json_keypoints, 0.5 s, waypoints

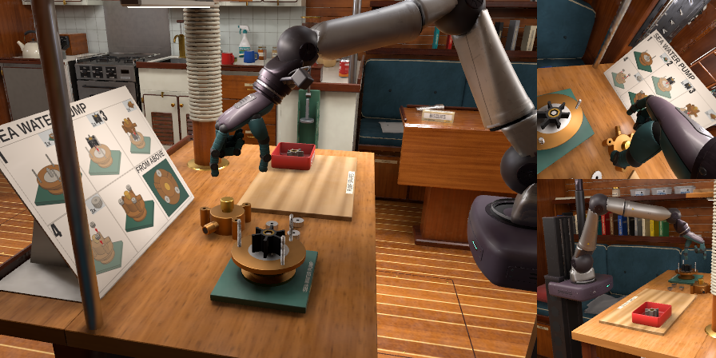R 602 232 158, 0 0 -100, 85 53 0, 50, tips 15 3 124, 15 93 126, 6 44 74, -10 40 66, -21 39 60. Base. Camera 342 964 432, 25 -90 -36, -96 -27 1
{"arm": {"points": [602.5, 231.8, 277.7, 572.5, 213.7, 157.7, 631.9, 250.5, 157.7], "thumb": [15.4, 3.3, 123.8], "index": [15.1, 92.8, 125.5], "middle": [6.2, 43.7, 74.1], "ring": [-9.8, 40.5, 65.8], "little": [-21.5, 39.2, 59.6]}, "base": [0.0, 0.0, 0.000]}

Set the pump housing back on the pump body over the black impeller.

{"arm": {"points": [643.2, 183.6, 255.9, 615.3, 175.8, 135.9, 671.4, 190.4, 135.9], "thumb": [15.3, 10.3, 114.7], "index": [15.1, 80.7, 111.2], "middle": [6.2, 43.7, 74.2], "ring": [-9.8, 40.5, 65.9], "little": [-20.7, 39.2, 58.8]}}
